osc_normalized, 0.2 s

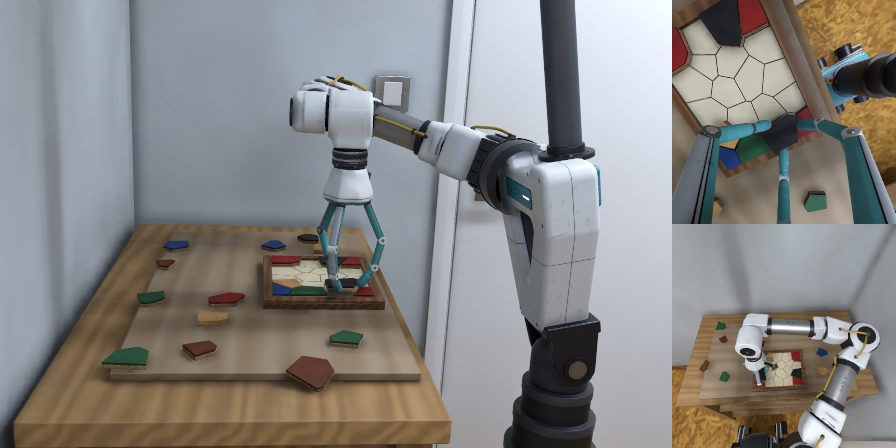R 382 -76 52, 0 -1 -100, -54 84 0, 44, tips 0 -29 200, 24 14 200, -25 14 199. Base. Camera 551 1154 476, -12 -96 -25, -99 11 4

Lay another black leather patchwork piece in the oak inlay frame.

[-0.001, 0.002, -0.015, 0.000, 0.000, 0.000, 0.66, 0.000, 0.000, 0.000, 0.000, 0.000, 0.000, 0.000, 0.000, 0.000, 0.000, 0.000, 0.000]
